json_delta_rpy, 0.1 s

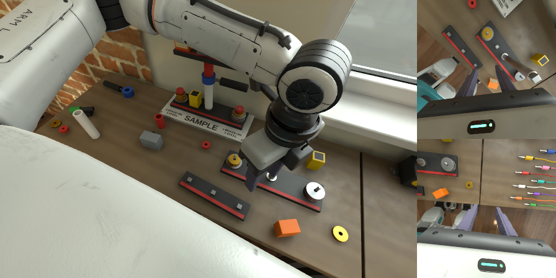R 310 -300 168, 0 0 -100, 0 -100 0, 53. L 345 14 128, 1 -1 -100, 87 -50 1, 52. Base. Head 28 54. Camera 134 34 514, 52 28 -81, 47 -88 0

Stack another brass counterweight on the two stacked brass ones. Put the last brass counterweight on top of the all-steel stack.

{"left": {"position": {"x": 1.4, "y": 29.9, "z": 0.3}}}
